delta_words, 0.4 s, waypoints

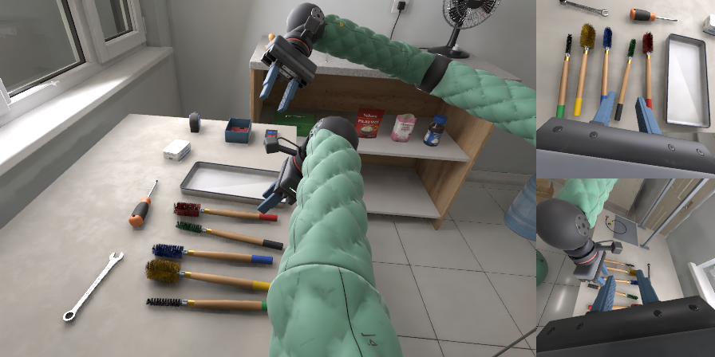R 23 228 585, -32 55 -77, -82 -57 -7, 36. L 16 429 500, -55 83 13, 22 0 97, 37. Camera 577, 3 59 81, 100 -4 0

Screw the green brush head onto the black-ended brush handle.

done
